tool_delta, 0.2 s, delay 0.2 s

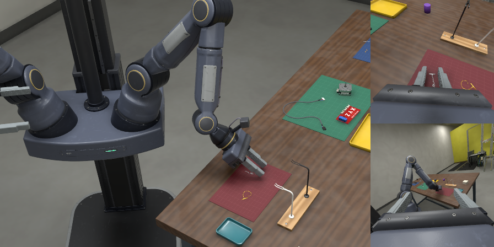R -473 818 1110, 98 7 16, 14 21 -97, 110. L 135 1147 1182, 70 68 -22, -30 0 -95, 29. Camera 1172, -5 63 78, 100 8 0

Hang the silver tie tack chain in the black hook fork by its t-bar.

R500500500500500500500 L494500506502500498500
